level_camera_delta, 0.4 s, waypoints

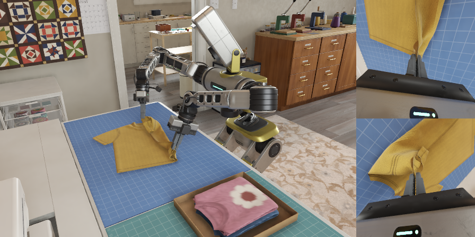R -193 556 1250, -2 91 -42, -4 -42 -91, 4. L -32 569 969, -37 92 -11, 89 38 26, 3. Base. Camera 1395, -1 42 91, 100 3 0

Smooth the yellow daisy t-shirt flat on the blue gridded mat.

R502496500501502499501 L500499499501500499497 B500500500
